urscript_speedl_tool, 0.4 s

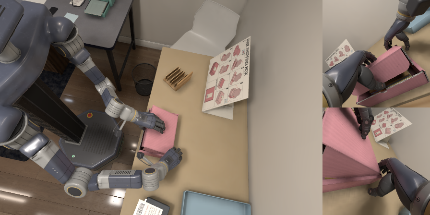R 107 923 150, 13 98 12, 70 -17 69, 68, tips 15 6 124, 21 88 125, 4 88 126, -13 89 121, -27 88 109. L 20 867 273, 33 94 -6, -92 34 18, 82, tips 15 1 124, 21 -95 125, 4 -96 125, -13 -93 121, -27 -90 109. Base. Camera 1753, 6 91 42, 100 -7 0

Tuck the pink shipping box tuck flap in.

speedl(in_tool([0.000, 0.000, 0.000, 0.00, 0.00, 0.00]), a=5) # right
rq_move(78) # right
set_thumb([0.000, 0.000, 0.000]) # right
set_index([0.000, 0.000, 0.000]) # right
set_middle([0.000, 0.000, 0.000]) # right
set_ring([0.000, 0.000, 0.000]) # right
set_little([0.000, 0.000, 0.000]) # right
speedl(in_tool([0.000, 0.031, 0.014, -0.47, 0.00, -0.01]), a=5) # left
rq_move(83) # left
set_thumb([0.002, -0.010, -0.002]) # left
set_index([0.000, 0.008, -0.002]) # left
set_middle([0.000, 0.004, -0.001]) # left
set_ring([-0.001, 0.001, -0.001]) # left
set_little([0.000, 0.000, 0.000]) # left
set_base([0.000, 0.000, 0.000])
